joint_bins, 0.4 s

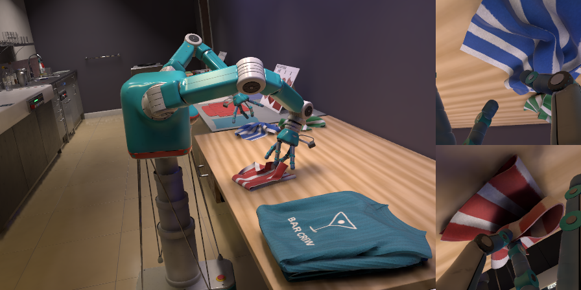R joints 101 40 -121 76 -51 85 14, 439 -262 855, -49 -21 -85, -77 -35 53, 0, tips 0 -3 124, 83 0 119, 0 7 128, -76 0 122. L joints 126 86 -146 128 80 -28 -2, 420 336 906, 37 -21 -91, -36 87 -34, 39, tips 0 26 123, 96 0 108, 0 -26 123, -96 0 108. Torso joints 400. Base. Camera 175 -1625 1357, 3 96 -29, 99 -7 -11

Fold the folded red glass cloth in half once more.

122 119 127 113 131 134 132 0 128 128 128 128 128 128 128 128 128 128 128 128 128 128 128 128 128 128 128 79 128 128 128 128 128 128 128 128 128 128 128 128 128 128 128 128
